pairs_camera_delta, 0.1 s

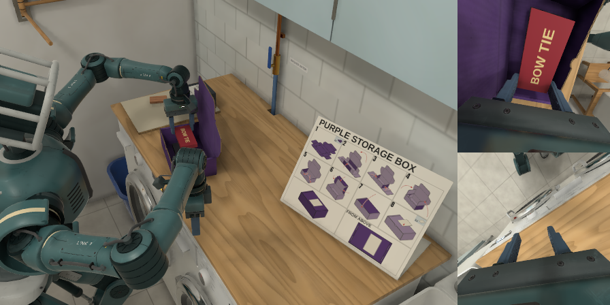R -89 185 1140, 0 79 62, -13 -61 78, 55. L -167 -86 1543, -1 79 61, -95 19 -25, 58. Base. Camera 980, 0 -79 -61

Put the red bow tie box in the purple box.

R: position x=+0 y=+0 z=+0 | L: position x=+1 y=+17 z=+11 grip=-4
